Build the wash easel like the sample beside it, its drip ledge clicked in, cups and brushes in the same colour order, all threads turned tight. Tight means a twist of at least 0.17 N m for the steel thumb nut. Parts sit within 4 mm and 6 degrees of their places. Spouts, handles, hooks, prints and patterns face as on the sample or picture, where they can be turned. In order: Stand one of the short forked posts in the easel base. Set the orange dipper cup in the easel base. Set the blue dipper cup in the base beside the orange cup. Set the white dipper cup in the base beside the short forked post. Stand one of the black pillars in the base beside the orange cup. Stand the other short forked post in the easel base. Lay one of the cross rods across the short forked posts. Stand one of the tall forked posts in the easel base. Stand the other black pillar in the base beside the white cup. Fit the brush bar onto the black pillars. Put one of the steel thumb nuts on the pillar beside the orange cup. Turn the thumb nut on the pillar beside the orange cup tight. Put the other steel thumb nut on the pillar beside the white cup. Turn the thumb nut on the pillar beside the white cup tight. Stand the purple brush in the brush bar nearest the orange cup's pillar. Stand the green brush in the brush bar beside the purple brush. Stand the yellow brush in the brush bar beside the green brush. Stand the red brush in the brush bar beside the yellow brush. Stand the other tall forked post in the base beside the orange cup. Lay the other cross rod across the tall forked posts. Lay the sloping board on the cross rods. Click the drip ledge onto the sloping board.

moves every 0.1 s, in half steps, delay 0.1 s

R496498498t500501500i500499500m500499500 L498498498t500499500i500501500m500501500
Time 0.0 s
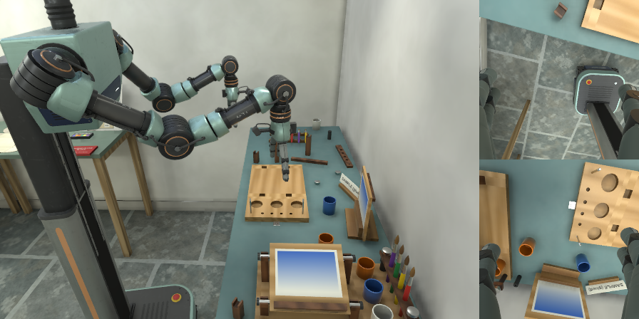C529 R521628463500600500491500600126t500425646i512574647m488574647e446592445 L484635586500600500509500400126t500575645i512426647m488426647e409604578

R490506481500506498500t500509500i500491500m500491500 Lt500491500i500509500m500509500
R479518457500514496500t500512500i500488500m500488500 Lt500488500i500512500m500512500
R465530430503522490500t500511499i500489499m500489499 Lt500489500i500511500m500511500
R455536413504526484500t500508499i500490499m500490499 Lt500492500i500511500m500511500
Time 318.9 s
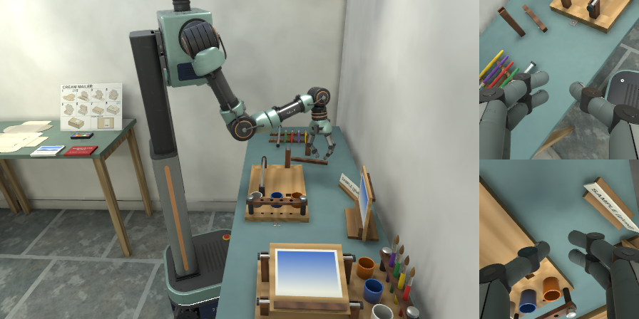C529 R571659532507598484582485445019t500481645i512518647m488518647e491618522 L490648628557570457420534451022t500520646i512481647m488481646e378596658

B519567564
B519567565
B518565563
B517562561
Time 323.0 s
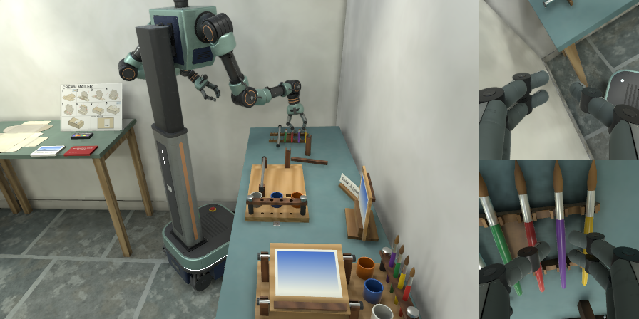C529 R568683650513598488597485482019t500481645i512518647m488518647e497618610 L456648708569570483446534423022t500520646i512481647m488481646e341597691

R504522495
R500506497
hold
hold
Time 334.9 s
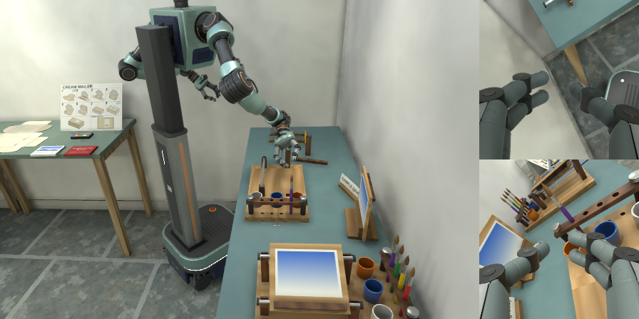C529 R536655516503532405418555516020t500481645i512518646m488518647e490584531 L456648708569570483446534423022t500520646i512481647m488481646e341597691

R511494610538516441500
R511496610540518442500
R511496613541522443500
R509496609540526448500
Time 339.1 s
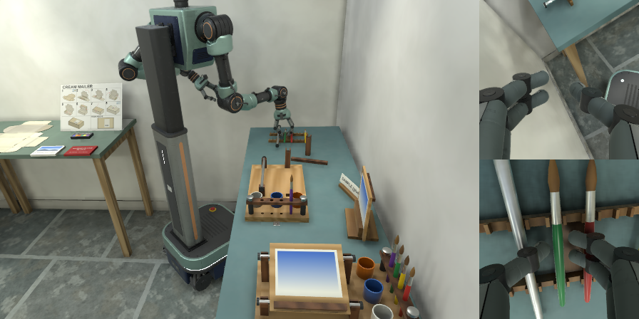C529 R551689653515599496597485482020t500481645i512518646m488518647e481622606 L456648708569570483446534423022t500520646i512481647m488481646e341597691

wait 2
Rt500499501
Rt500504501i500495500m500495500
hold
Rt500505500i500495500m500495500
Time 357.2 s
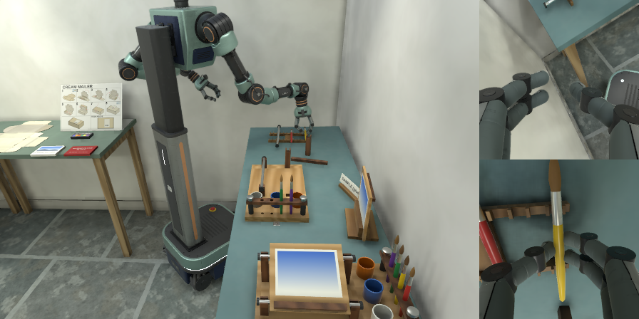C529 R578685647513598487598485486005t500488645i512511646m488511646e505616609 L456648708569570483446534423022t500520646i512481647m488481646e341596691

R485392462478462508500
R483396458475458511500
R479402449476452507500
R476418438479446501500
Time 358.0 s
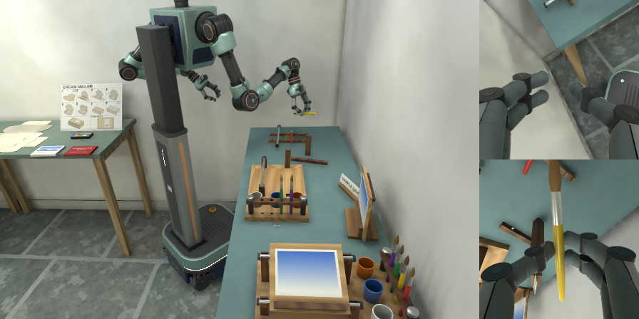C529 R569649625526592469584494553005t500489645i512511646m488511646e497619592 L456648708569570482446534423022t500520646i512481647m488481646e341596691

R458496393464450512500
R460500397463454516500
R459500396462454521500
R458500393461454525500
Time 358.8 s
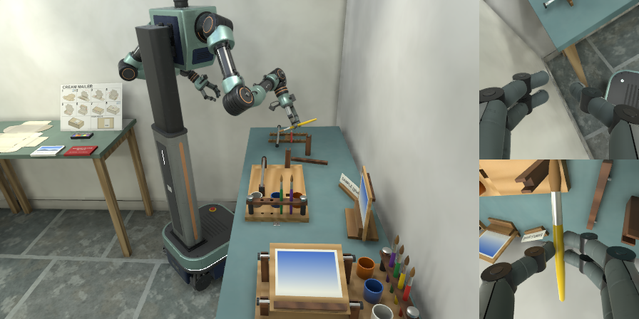C529 R552647581532579447527546585005t500489645i512511646m488511646e491600545 L455648708569570483446534423022t500520646i512481647m488481646e341597691

R462500401459470541500
R462500401462472544500
R460498400462474546500
R464498403462476546500
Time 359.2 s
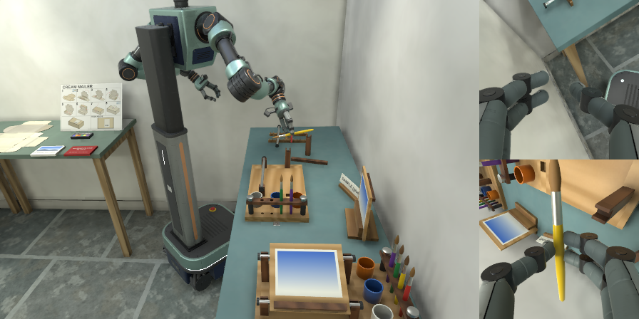C529 R544647560525569432492571570005t500489645i512511646m488511646e499581532 L456648708569570483446534423022t500520646i512481647m488481646e341597691

R462500401462476546500
R462500401460476545500
R463500407462480549500
R463500407464486553500
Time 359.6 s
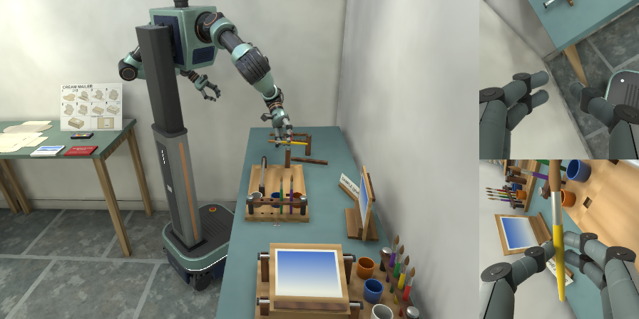C529 R537647540518556419457578545005t500489645i512511646m488511646e505567528 L456648708569570483446534423022t500520646i512481647m488481646e341596691

R464498405466490555500
R464500405467494553500
R464502405465496552500
R461502403465496552500
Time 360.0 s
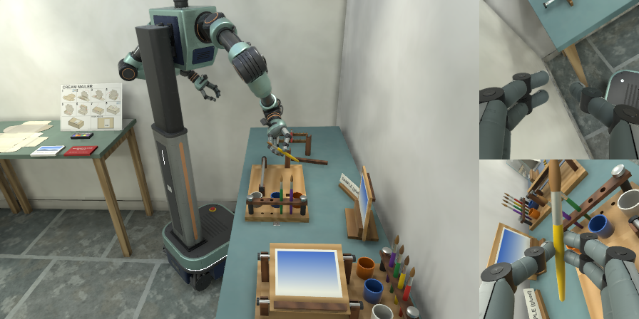C529 R529647520507539408426564522005t500489645i512511646m488511646e501566526 L456648708569570483446534423022t500520646i512481647m488481646e341597691

R459500402471492551500
R459500399478490552500
R462502404483490556500
R466506412484492557500
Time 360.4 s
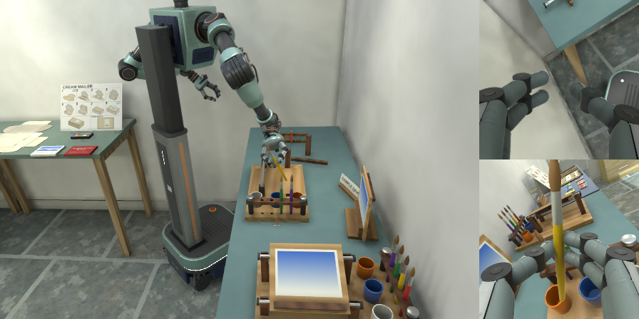C529 R521647499500520402407536507005t500489645i512511646m488511646e492569524 L455648708569570483446534423022t500520646i512481647m488481646e341597691

R474512434486494548500
R481518454491496536500
R491514480495498519500
hold
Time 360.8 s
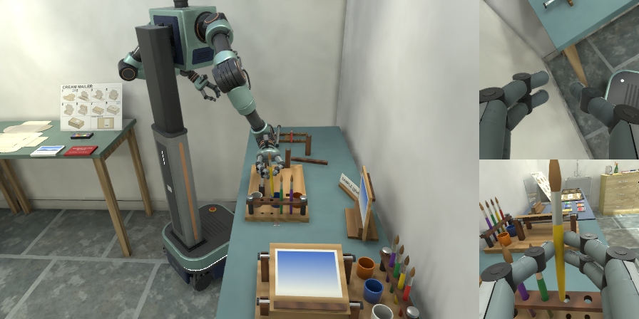C529 R515650484499510401400503501005t500489645i512511646m488511646e484573524 L455648708569570483446534423022t500520646i512481647m488481646e341597691

hold
R500498503
hold
hold
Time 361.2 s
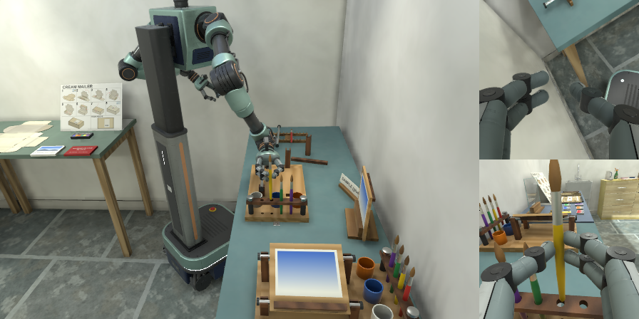C529 R515650483499509400400500501005t500489645i512511646m488511646e482575525 L456648708569570483446534423022t500520646i512481647m488481646e341597691

R500498503
R499498504
hold
R500498503
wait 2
R503498500502500501500
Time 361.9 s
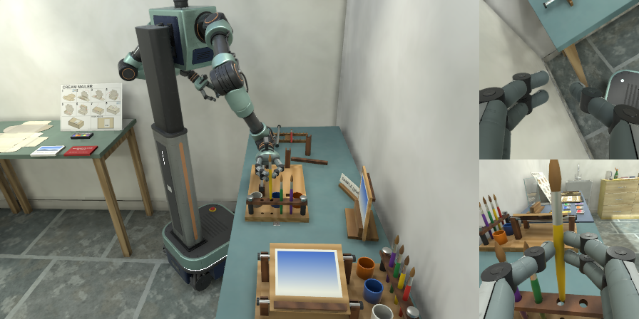C529 R515650484499509400400500501005t500489645i512511646m488511646e482575525 L455648708569570483446534423022t500520646i512481647m488481646e341597691

R506498499
R506498499
R503502500
R500504500t500519491i500484493m500484493
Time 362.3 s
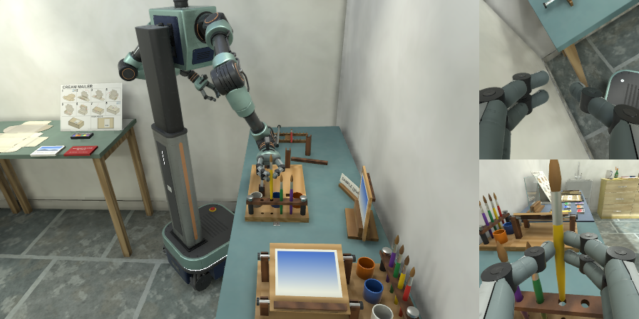C529 R516650483499510401400500501005t500489645i512511646m488511646e483574525 L455648708569570483446534423022t500520646i512481647m488481646e341597691

R499510502
R499520502
R499532502
R499542502
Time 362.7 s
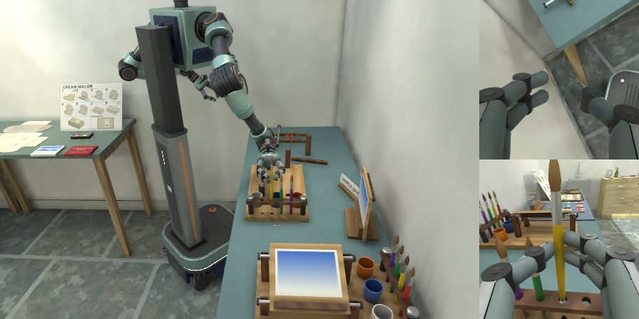C529 R516652483499510401400500501005t500488645i512511646m488511646e481577526 L455648708569570483446534423022t500520646i512481647m488481646e341597691

R499548502
R500548503
R500546503
R500544503
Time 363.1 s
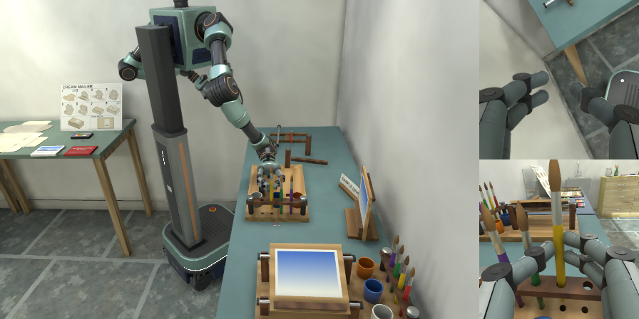C529 R516662483499510400400499501005t500488645i512511646m488511646e477588532 L455648708569570483446534423022t500520646i512481647m488481646e341597691

R499540502
R499522502
hold
hold
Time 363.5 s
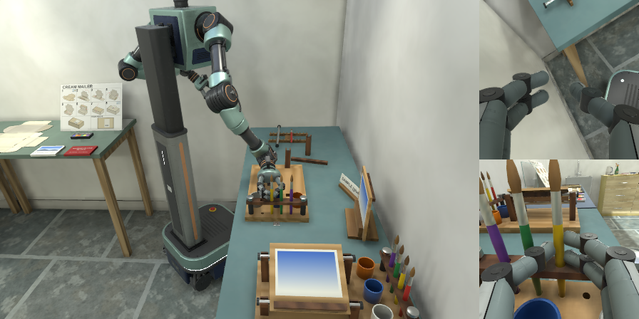C529 R516670483499510400400499501005t500488645i512511646m488511646e476596538 L455648708569570483446534423022t500520646i512481647m488481646e341597691

hold
Rt500515493i500488495m500488495
Rt500505498i500496498m500496498
Rt500499500i500501500m500501500
Rt500498500i500502500m500502500
Rt500497500i500503500m500503500
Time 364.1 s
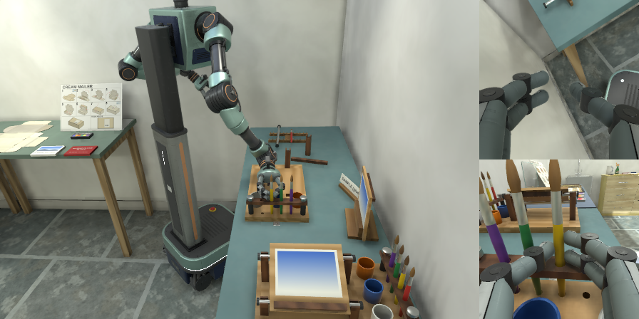C529 R516670483499510401400500501009t500487645i512513646m488513647e476596538 L455648708569570483446534423022t500520646i512481647m488481646e341597691

Rt500496500i500504500m500504500
Rt500496500i500504500m500504500
Rt500497500
hold
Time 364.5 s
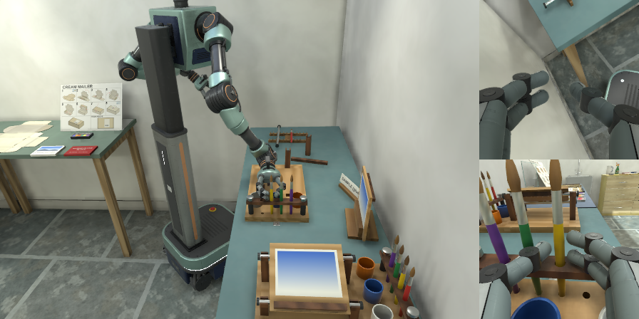C529 R516670483499510401400500501017t500482645i512517646m488517647e476596538 L455648708569570483446534423022t500520646i512481647m488481646e341597691

Rt500499500
R500498503
R500496513
R501496524
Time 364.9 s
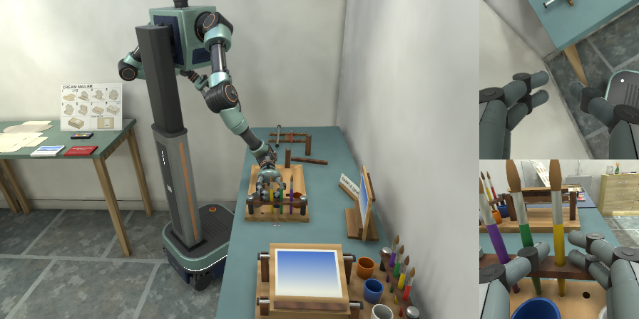C529 R516670484499510401400500501019t500481645i512517646m488518647e476596538 L455648708569570483446534423022t500520646i512481647m488481646e341597691

R499494530
R500494528
R499496517
hold
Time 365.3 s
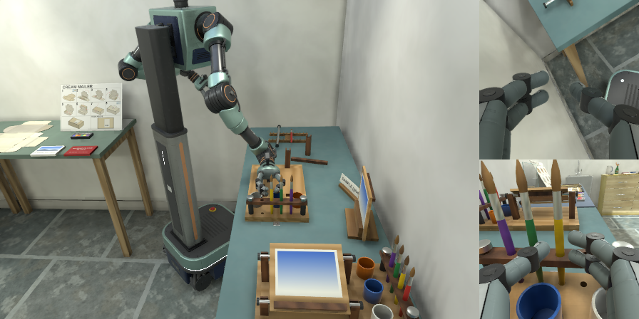C529 R516669489499510401400500500019t500481645i512517646m488518647e475596538 L455648708569570483446534423022t500520646i512481647m488481646e341597691

hold
hold
R506492528506502484500
R511484556511504465500
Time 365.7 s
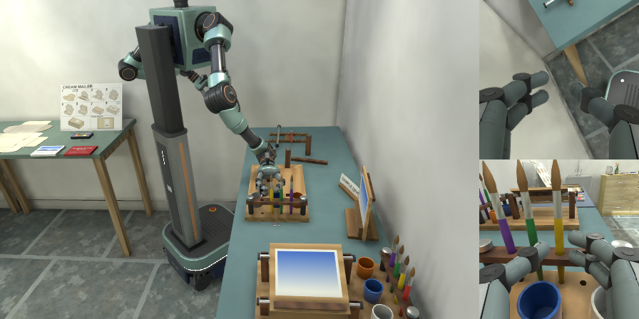C529 R516669489499510401400500501019t500481645i512517646m488518647e475597539 L455648708569570483446534423022t500520646i512481647m488481646e341597691

R519474583515506450500
R524470597516506446500
R528466608520510441500
R527466605522512438500
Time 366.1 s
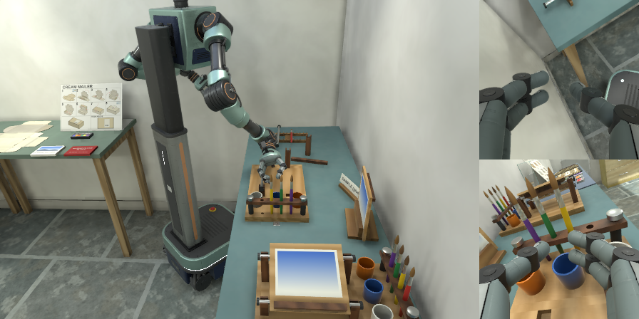C529 R520665507501522402406534506019t500481645i512518646m488518647e475593536 L455648708569570483446534423022t500520646i512481647m488481646e341597691

R527466600528512440500
R525470593534510443500
R523472594538510441500
R524476597541516441500
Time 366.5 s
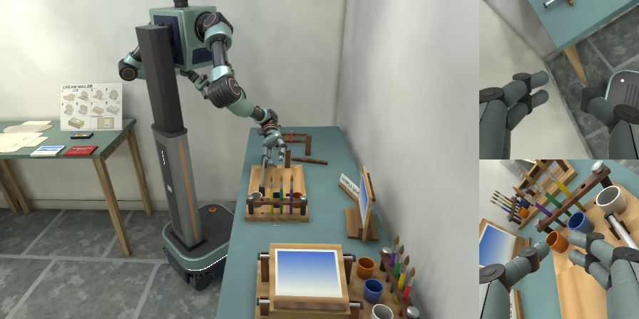C529 R526659528507541409430567525019t500481645i512518646m488518647e479589533 L456648708569570483446534423022t500520646i512481647m488481646e341597691

R526480604544522440500
R528484608544528440500
R529488612545532442500
R528492611544536446500
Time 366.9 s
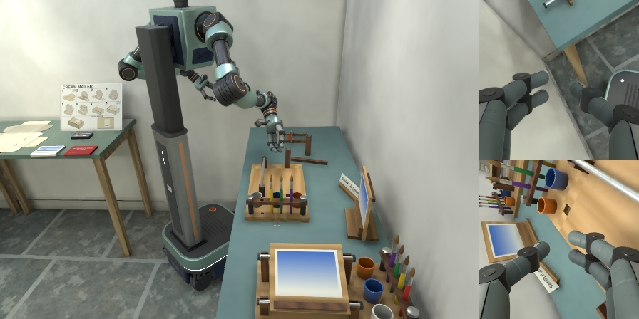C529 R531656550516562424468576556019t500481645i512518646m488518647e484587532 L456648708569570483446534423022t500520646i512481647m488481646e341597691

R529496609543540450500
R528498611545544452500
R528498611544548456500
R528498611543550460500
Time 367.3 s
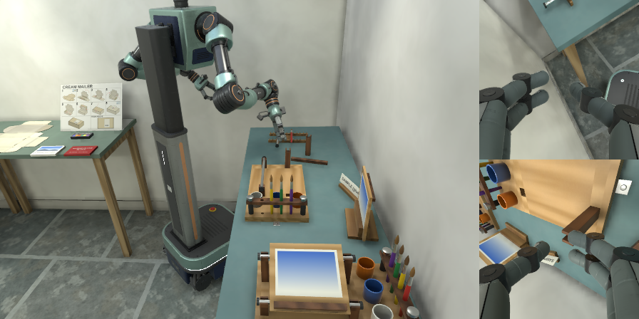C529 R537655572521577440512558580019t500481645i512518646m488518647e482598540 L455648708569570483446534423022t500520646i512481647m488481646e341597691

R529498612543552463500
R531502611542554467500
R529508609540556473500
R529514609536558481500
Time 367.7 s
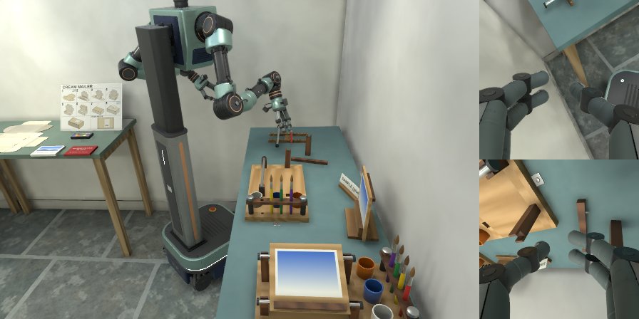C529 R543656596522588457555525580019t500481645i512518646m488518647e480612558 L455648708569570483446534423022t500520646i512481647m488481646e341597691

R529522607533560485500
R529528607530562489500
R529534604530562489500
R525538601531558487500
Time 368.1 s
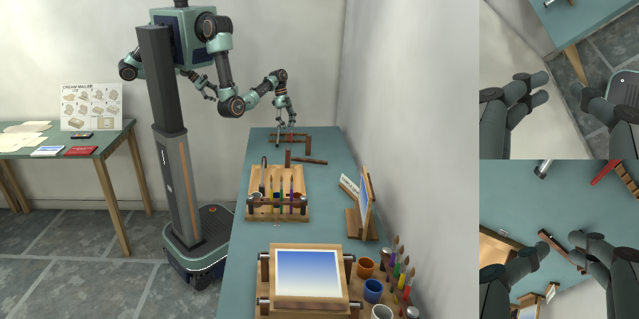C529 R549661618515594470586503552019t500481645i512518646m488518647e482621581 L456648708569570483446534423022t500520646i512481647m488481646e341597691

R525540601534558487500
R525540601533556488500
R527544600532554490500
R526548591528550492500
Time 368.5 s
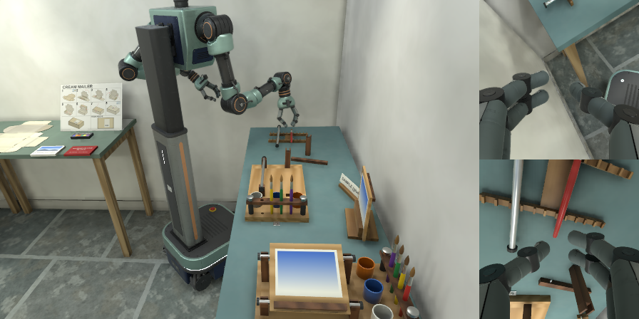C529 R555669640514598486599488512019t500481645i512518646m488518647e485622597 L456648708569570483446534423022t500520646i512481647m488481646e341597691

R521552566524542493500
R515550536517532496500
R507534511510518498500
hold
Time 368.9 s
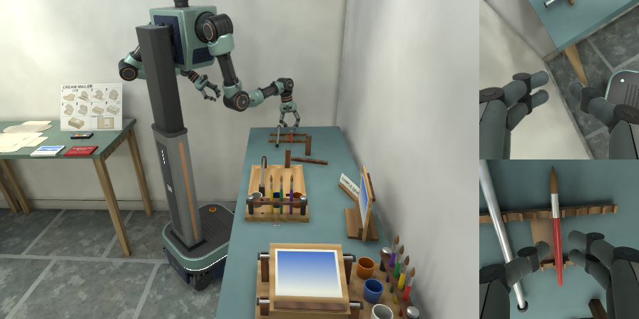C529 R559680653515599495597485483019t500481645i512518646m488518647e488621606 L456648708569570483446534423022t500520646i512481647m488481646e341597691

hold
hold
hold
hold
hold
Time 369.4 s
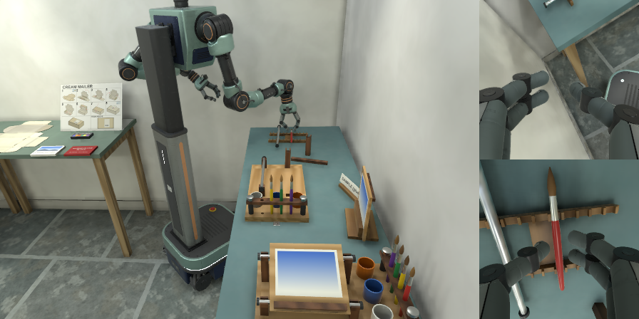C529 R559681652515599496597484482019t500481645i512518646m488518647e488621606 L456648708569570483446534423022t500520646i512481647m488481646e341597691

R498498496
hold
hold
hold
R498516496500496500500
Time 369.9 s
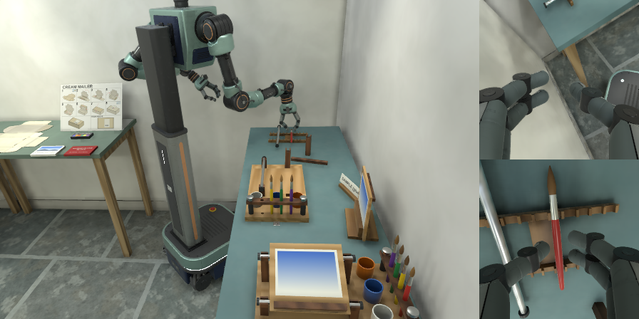C529 R559681652515599496597484482019t500481645i512518646m488518647e488621605 L456648708569570483446534423022t500520646i512481647m488481646e341597691

R496532492500494500500
R499542492
R504536495
R504522498
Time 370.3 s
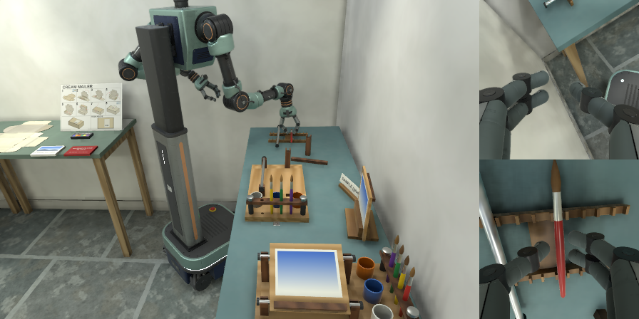C529 R559685651515599496598485485019t500481645i512518646m488518647e487621605 L456648708569570483446534423022t500520646i512481647m488481646e341597691

hold
hold
hold
Rt500505500i500495500m500495500
hold
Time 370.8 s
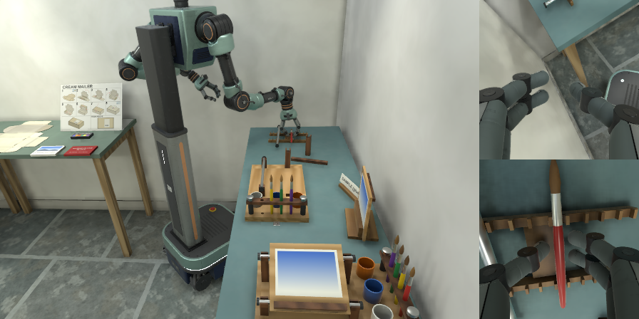C529 R559689651515599496598485485019t500481645i512518646m488518647e488621605 L456648708569570483446534423022t500520646i512481647m488481646e341597691

Rt500505500m500495500
Rt500505500i500495500m500495500
Rt500505500i500495500m500495500
Rt500501500i500499500m500499500
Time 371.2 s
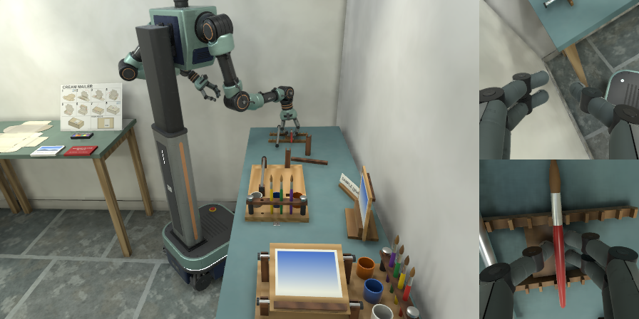C529 R559689651515599496598484485009t500486646i512513647m488513647e488621605 L456648708569570483446534423022t500520646i512481647m488481646e341597691

Rt500508496i500494497m500493497
Rt500516492i500488494m500487494
R500500497t500521489i500484493m500483492
Ri500485493
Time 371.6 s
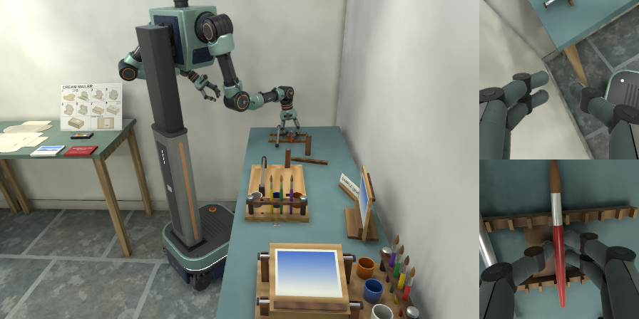C529 R559689651515599496598484485007t500488645i512512646m488512647e488621605 L456648708569570483446534423022t500520646i512481647m488481646e341597691

Ri500484493
hold
hold
R499474494501488496500
R497448487499476492500
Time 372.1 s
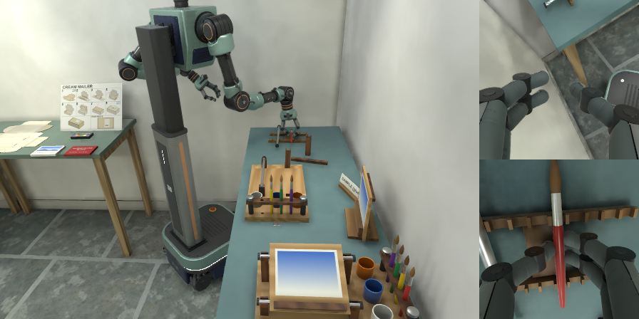C529 R559689651515599497598484485005t500488645i512511646m488511646e488621605 L456648708569570483446534423022t500520646i512481647m488481646e341597691

R495426468497460487500
R494420448494446482500
R493424442491438480500
R495432447489438478500
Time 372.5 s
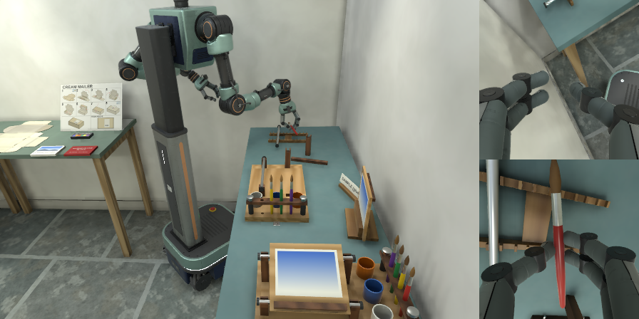C529 R559676645524597500597476510005t500488645i512511646m488511646e483622596 L456648708569570482446534423022t500520646i512481647m488481646e341597691

R497440453488438477500
R496444458483438476500
R496450461481440476500
R496452463479442475500
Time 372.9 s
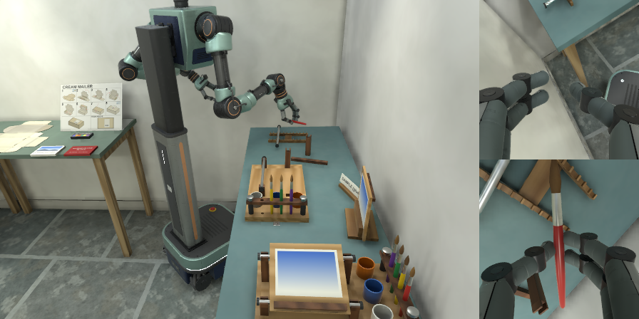C529 R558662635540591506573464558005t500488645i512511646m488511646e478620579 L456648708569570483446534423022t500520646i512481647m488481646e341597691

R496456463478442474500
R496458463475442474500
R495462465475446474500
R495466465470446473500
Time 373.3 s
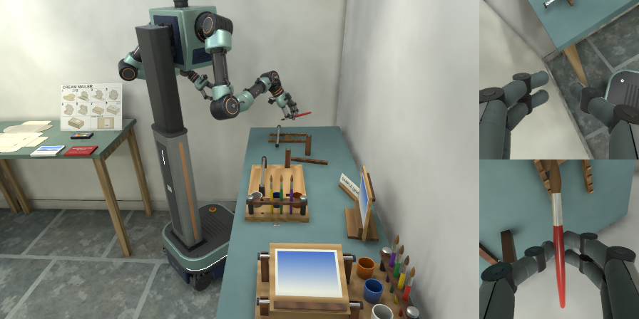C529 R558653627553584511537466587005t500488645i512511646m488511646e476615563 L455648708569570483446534423022t500520646i512481647m488481646e341597691

R497472466469446472500
R498474465467448470500
R498476465466450472500
R498480465464452471500
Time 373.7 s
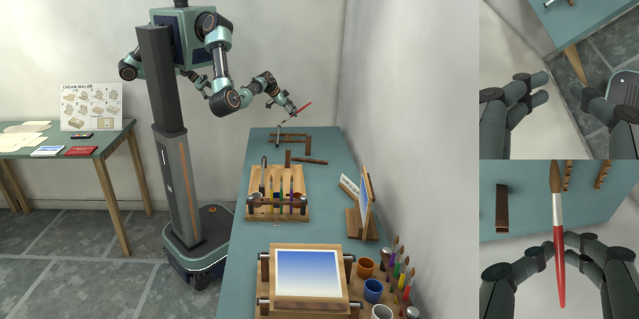C529 R558647621564575515496484599005t500488645i512511646m488511646e478604546 L455648708569570483446534423022t500520646i512481647m488481646e341597691

R496484463460452470500
R496486463460454470500
R496488463459456469500
R498490465459458469500
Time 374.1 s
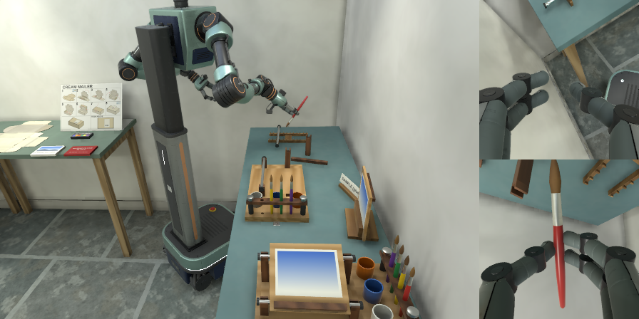C529 R557643613573565519463515592005t500488645i512511646m488511646e483589533 L455648708569570483446534423022t500520646i512481647m488481646e341597691

R496492463457460467500
R496494463456462469500
R496496461454464468500
R496498463456468469500
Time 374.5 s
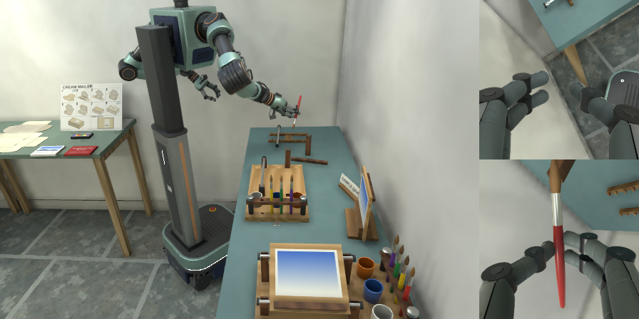C529 R557642606581554523447550568005t500488645i512511646m488511646e489574526 L456648708569570483446534423022t500520646i512481647m488481646e341597691

R496498476471480479500
hold
hold
R502498501500500500500
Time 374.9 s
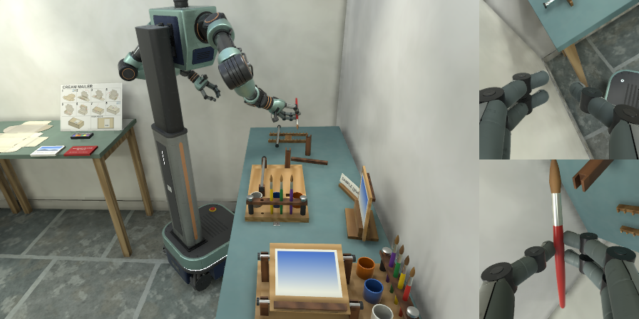C529 R556642602584548524447567552005t500488645i512511646m488511646e490569524 L455648708569570483446534423022t500520646i512481647m488481646e341597691

hold
hold
hold
hold
R499498492479500506500
